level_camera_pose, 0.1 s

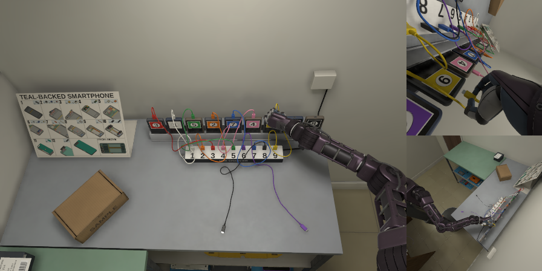R 186 1057 737, 1 32 95, -100 0 1, 3, tips 17 28 90, 16 49 92, 5 37 53, -9 36 47, -18 35 43. Base. Camera 1240, -7 85 52, 100 8 0
R546764434501532595400500501003t500500500i500500500m500500500r500500500l500500500 B500500500

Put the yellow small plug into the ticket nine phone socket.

R547765434502529596400504501000t500505498i501496498
